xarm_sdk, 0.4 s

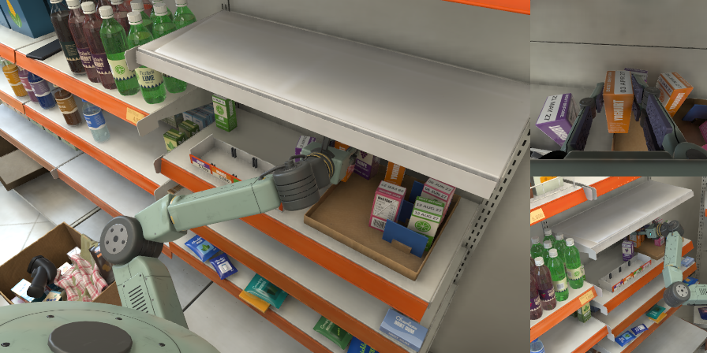R 776 -173 890, 91 -30 -29, -31 -95 0, 37. Base. Camera 70 -172 1417, 72 19 -67, 22 -97 -4
arm.set_servo_cartesian([776.2, -173.5, 890.0, -179.5, -73.4, -18.6])
arm.set_gripper_position(263)
base.move(0.0, 0.0, 0.0)

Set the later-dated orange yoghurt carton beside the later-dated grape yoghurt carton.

arm.set_servo_cartesian([829.8, -135.2, 896.2, -179.4, -74.7, -35.8])
arm.set_gripper_position(248)
base.move(-0.1, 0.0, 0.0)
